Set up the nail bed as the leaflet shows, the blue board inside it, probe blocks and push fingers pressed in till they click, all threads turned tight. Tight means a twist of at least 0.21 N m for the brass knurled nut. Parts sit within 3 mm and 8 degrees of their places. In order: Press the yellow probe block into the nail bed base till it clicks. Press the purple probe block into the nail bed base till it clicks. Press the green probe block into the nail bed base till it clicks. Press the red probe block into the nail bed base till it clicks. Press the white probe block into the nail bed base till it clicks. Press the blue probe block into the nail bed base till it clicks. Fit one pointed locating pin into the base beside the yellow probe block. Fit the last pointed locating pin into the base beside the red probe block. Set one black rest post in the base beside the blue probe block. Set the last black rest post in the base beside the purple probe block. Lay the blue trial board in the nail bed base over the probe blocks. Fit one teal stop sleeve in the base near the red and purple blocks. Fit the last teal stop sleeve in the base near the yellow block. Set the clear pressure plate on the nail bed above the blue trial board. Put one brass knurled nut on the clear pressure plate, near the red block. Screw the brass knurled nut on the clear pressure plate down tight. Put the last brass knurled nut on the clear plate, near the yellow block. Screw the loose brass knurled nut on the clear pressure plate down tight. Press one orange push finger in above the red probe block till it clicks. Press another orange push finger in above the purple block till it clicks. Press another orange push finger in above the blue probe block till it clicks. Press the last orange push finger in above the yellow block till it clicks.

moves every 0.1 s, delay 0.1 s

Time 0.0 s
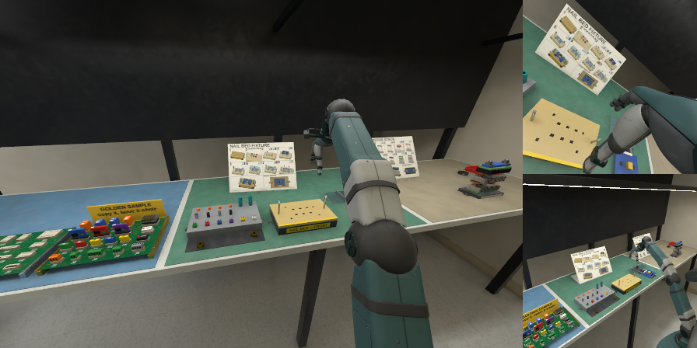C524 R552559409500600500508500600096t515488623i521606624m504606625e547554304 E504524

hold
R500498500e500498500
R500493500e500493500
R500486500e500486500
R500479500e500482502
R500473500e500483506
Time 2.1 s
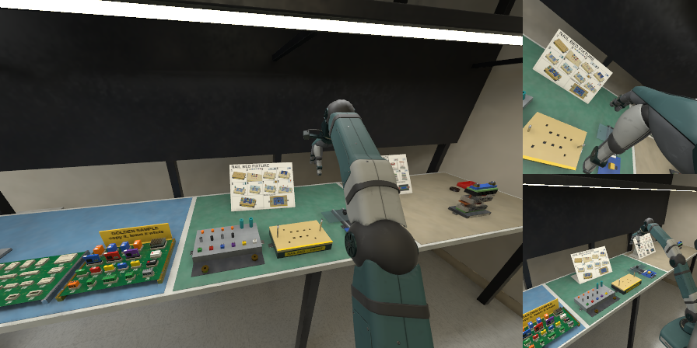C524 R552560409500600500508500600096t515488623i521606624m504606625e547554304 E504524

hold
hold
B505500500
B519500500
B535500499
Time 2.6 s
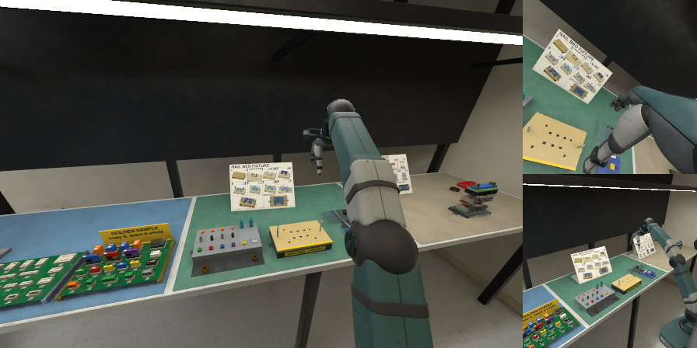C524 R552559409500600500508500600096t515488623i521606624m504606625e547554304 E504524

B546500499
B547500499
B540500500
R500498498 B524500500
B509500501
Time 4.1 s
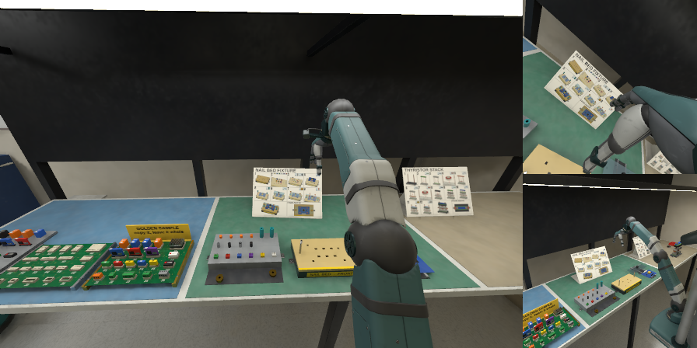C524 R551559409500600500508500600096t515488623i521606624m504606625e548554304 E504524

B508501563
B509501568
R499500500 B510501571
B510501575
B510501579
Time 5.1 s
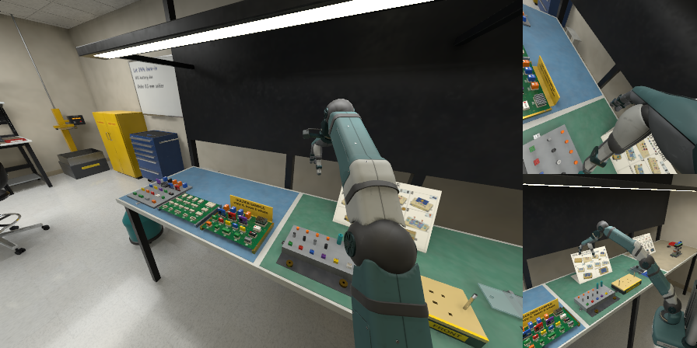C524 R551560409500600500508500600096t515488623i521606624m504606625e549554304 E504524

B512501590
B512501590
B512501589
B511501589
B511501589
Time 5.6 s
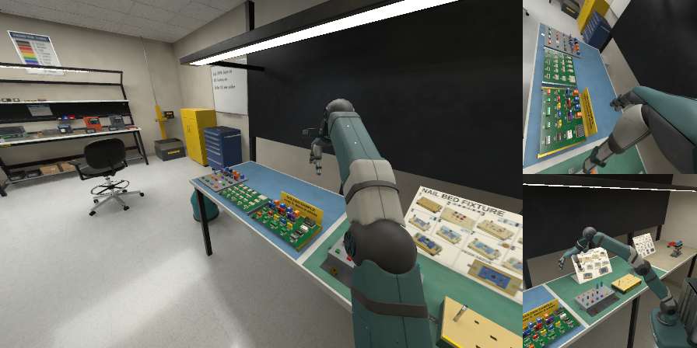C524 R551559409500600500508500600096t515488623i521606624m504606625e549554304 E504524

B511501587
B511501585
B510501582
B510501580
B510501576
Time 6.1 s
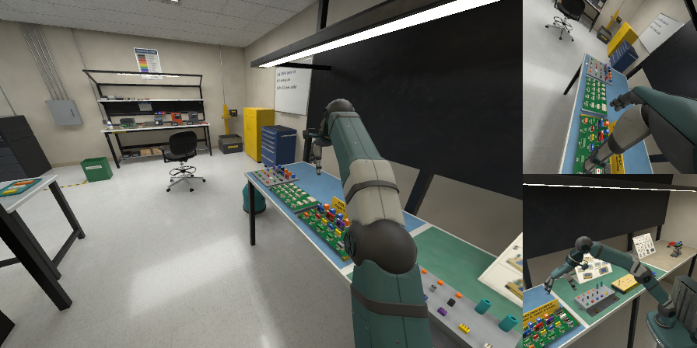C524 R551559409500600500508500600096t515488623i521606624m504606625e549554304 E504524

B510501572
R501500500 B509501569
B508501565
B507501560
B507501555
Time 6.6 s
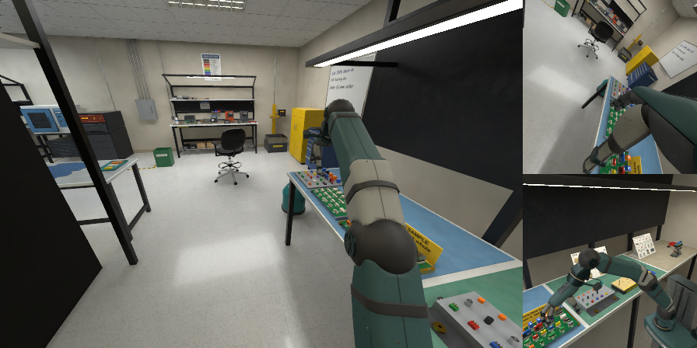C524 R551559409500600500508500600096t515488623i521606624m504606625e548554304 E504524

B506501550
B506501545
R500500500 B505501539
R501500500 B504501533
B503501527
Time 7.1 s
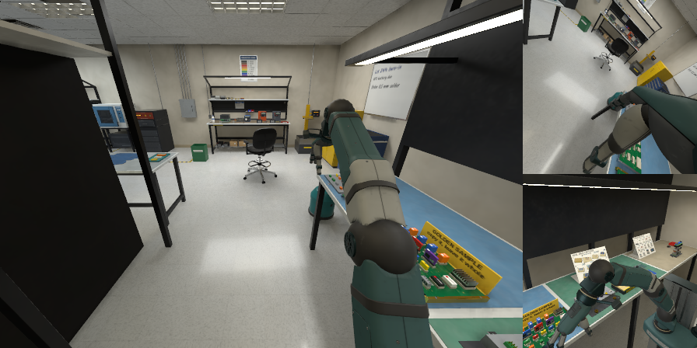C524 R551559409500600500508500600096t515488623i521606624m504606625e548554304 E504524

B503501521
B502501514
R501500500 B501501508
hold
hold
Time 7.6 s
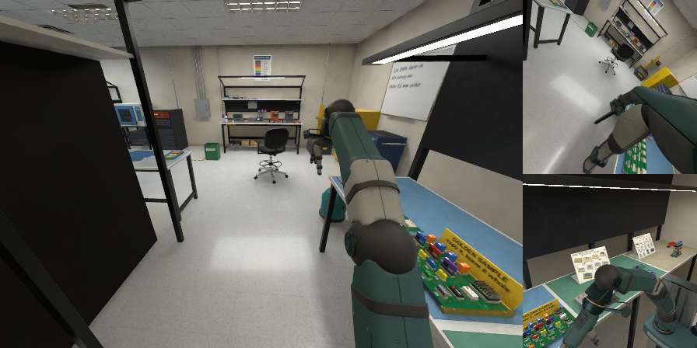C524 R552559409500600500508500600096t515488623i521606624m504606625e547554304 E504524

hold
B500500500 E499500
E489502
E467506
E437512
E406519
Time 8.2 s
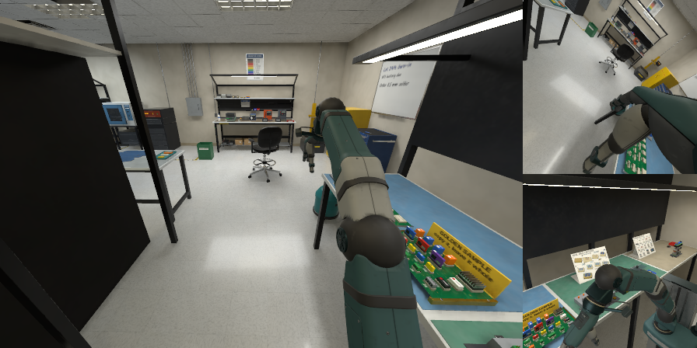C525 R540559412500600500501500600096t515488623i521606624m504606625e542554308 E500525

E378524
E355528
E339531
E331533
E332533
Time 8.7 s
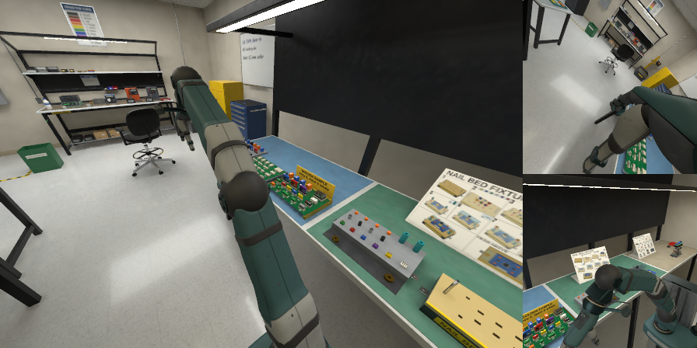C532 R414556399500600500438500579096t515488623i521606624m504606625e481551319 E462533

E340532
E356528
E378524
E407518
E441512
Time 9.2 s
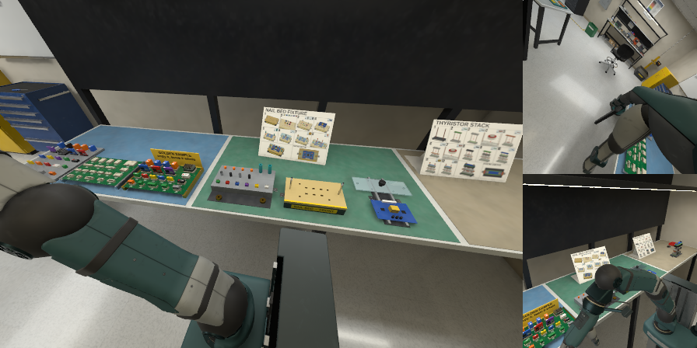C541 R318553293500600500401500513096t515488623i521606624m504606625e422547283 E417541

hold
hold
hold
hold
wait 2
R499502508500501500500t500502501i500498501m500498500
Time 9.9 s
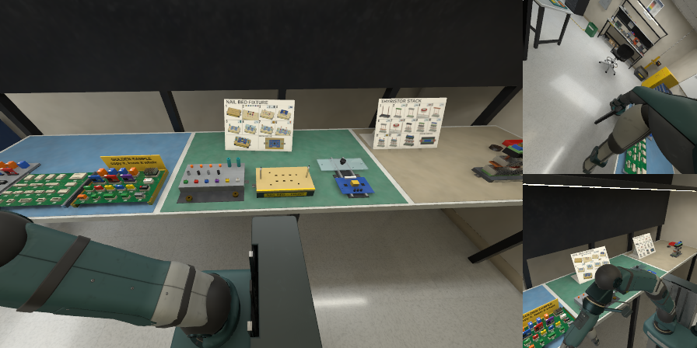C543 R311552265500600500400500497096t515488623i521606624m504606625e415547272 E408543

R499504517500503500500t500512501i500488501m500488500
R498506530500506500500t500511501m500488500
R498508542500508500500t500513500i500488500m500488500
R499513556500510500500t500511500i500489500m500488500
R502516568500512500500t500512500i500488500m500488500
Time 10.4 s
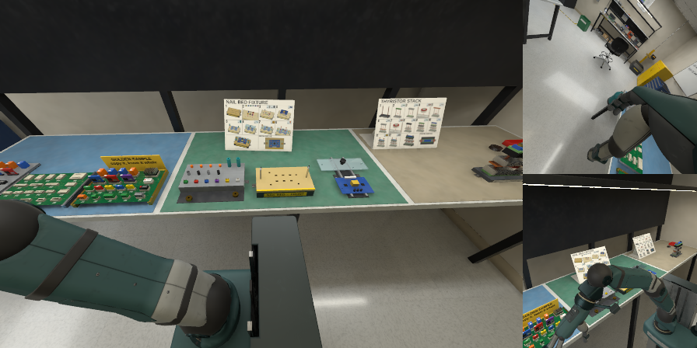C543 R310555279500600500400500506074t515503624i521591626m504592625e416546275 E408543

R508519580500514500500t500514500i500489500m500488500
R514520586500515500500t500512500i500489500m500488500
R520522588500516500500t500510500i500488500m500488500
R526522588501516500500t500509500i500489500m500488500
R533523586501516500500t500508500i500494500m500495500
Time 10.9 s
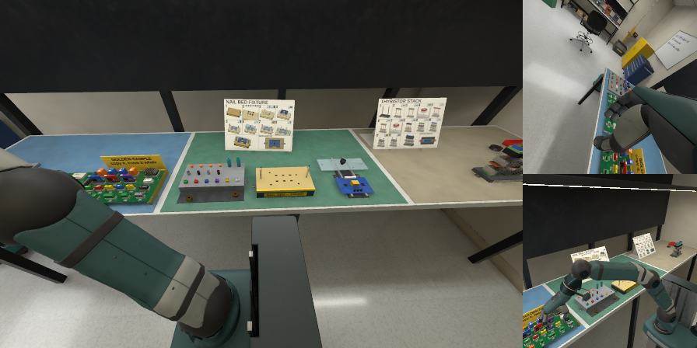C543 R316566319500600499405501532037t515520624i521572626m504572625e423543286 E408543

R539523584501516500500t500503500i500496500m500496500
R545524580501516500500i500499500m500499500
R550525578501516500500t500503499i500496499m500497499
R555525573501516500500t500501500i500499500m500499500
R560525570501516500500t500504499i500497499m500498499
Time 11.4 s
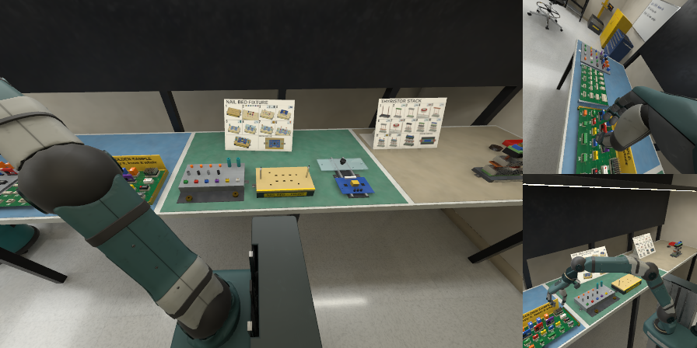C543 R337578359500600500418500558024t515526624i521565625m504566625e433540295 E408543

R565525564500516500500t501507499i500496499m500498500
R570526560500517500500t500501500i500501500m500501500
R574527555500517500500t500498501i500503501
R577527550501516500500
R581527543501516499500
